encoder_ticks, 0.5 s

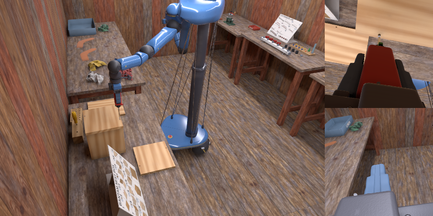R joints 47 -3 141 1 -64 -1, 406 -564 497, 67 -69 -27, -72 -70 0, 0. L joints 75 71 30 0 -100 -39, 256 861 430, 0 2 -100, 59 -81 -1, 46. Torso joints 808. Base. Camera -384 1986 1300, 23 -77 -60, -95 -30 2
2578,2017,3651,2056,1323,2042,0,2897,2850,2394,2044,907,1610,46,808,0,0,2048

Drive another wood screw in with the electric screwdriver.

2578,2018,3652,2056,1322,2042,0,2897,2899,2241,2045,1003,1607,36,806,0,0,2048
